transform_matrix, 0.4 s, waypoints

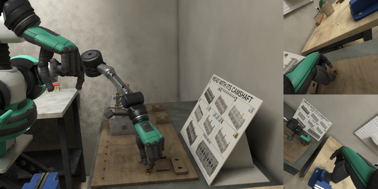R 348 -347 1215, 0 0 -100, 100 1 0, 30, tips 15 16 125, 15 78 126, 6 44 74, -10 40 66, -22 39 59. L 541 -159 896, 2 -5 -100, -45 89 -5, 10, tips 15 -29 124, 16 -64 125, 6 -44 74, -10 -40 66, -21 -39 60. Base. Camera 492 -945 1341, 5 97 -26, 100 -6 -5
right matrix: -0.008 1.000 0.000 0.348 1.000 0.008 -0.003 -0.347 -0.003 0.000 -1.000 1.215; gripper: 0.030; thumb: 0.015 0.016 0.125; index: 0.015 0.078 0.126; middle: 0.006 0.044 0.074; ring: -0.010 0.040 0.066; little: -0.022 0.039 0.059
left matrix: -0.894 -0.447 0.023 0.541 -0.447 0.893 -0.045 -0.159 0.000 -0.051 -0.999 0.896; gripper: 0.010; thumb: 0.015 -0.029 0.124; index: 0.016 -0.064 0.125; middle: 0.006 -0.044 0.074; ring: -0.010 -0.040 0.066; little: -0.021 -0.039 0.060
base: 0.000 0.000 0.000

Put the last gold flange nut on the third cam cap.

right little: -0.021 0.039 0.060
left matrix: -0.900 -0.435 0.023 0.541 -0.435 0.899 -0.045 -0.160 -0.001 -0.051 -0.999 0.875; gripper: 0.009; index: 0.015 -0.064 0.125; middle: 0.006 -0.043 0.074
